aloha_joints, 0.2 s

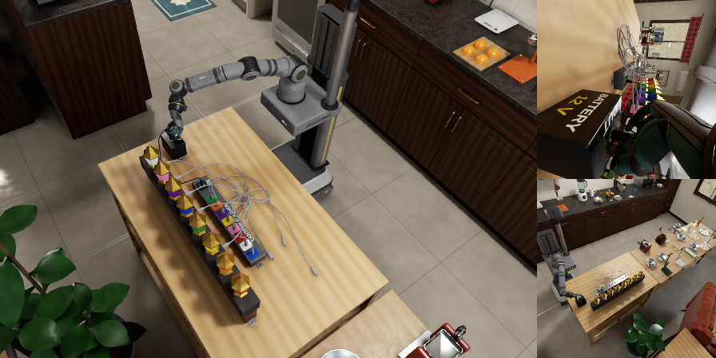R joints 0 64 -30 50 -85 -69 25, 717 0 96, 74 12 -67, -4 99 13, 13, tips 12 20 91, 15 54 92, 6 37 54. Torso joints 491. Base. Camera 1127 1196 1444, -38 -47 -80, -82 57 5
[0.008, 1.108, -0.521, 0.870, -1.480, -1.202, 0.431, 0.16, 0.012, 0.020, 0.091, 0.015, 0.054, 0.092, 0.006, 0.037, 0.054, 0.491, 0.000, 0.000, 0.000]

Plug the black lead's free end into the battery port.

[0.007, 1.106, -0.521, 0.872, -1.480, -1.202, 0.430, 0.21, 0.013, 0.020, 0.091, 0.014, 0.058, 0.092, 0.006, 0.037, 0.059, 0.491, 0.000, 0.000, 0.000]
